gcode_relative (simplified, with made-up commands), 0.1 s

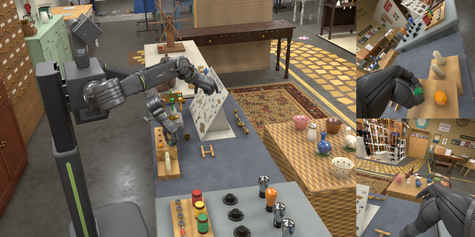R 501 -360 398, 21 44 -87, 90 -44 0, 53, tips 12 -5 104, 12 84 105, 5 37 62, -8 34 55, -18 33 50. L 371 -208 101, 0 0 -100, -51 86 0, 15, tips 13 -24 105, 20 -51 106, 5 -53 106, -8 -34 53, -18 -33 48. Base. Camera -21 -1568 961, 27 84 -46, 94 -34 -7

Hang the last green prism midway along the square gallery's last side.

T1 G91 G1 X0.0 Y0.0 Z0.0 A0.0 B0.0 C0.0 S52.7
T2 G91 G1 X-0.1 Y0.0 Z18.0 A0.0 B0.0 C0.0 S0.9
